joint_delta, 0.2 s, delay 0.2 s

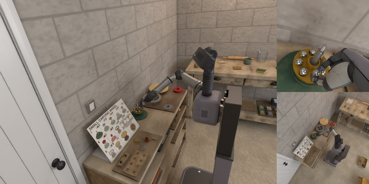R joints 110 31 49 91 -120 -49 120, 625 -105 90, 20 28 -94, 82 -57 0, 6, tips 13 26 104, 13 53 106, 5 37 55, -9 35 49. Torso joints 784. Base. Camera -53 1057 976, 45 -76 -47, -88 -46 -11

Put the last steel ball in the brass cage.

R494498498498492503508494t501507498i501493498m500500500r500500500 B500500500
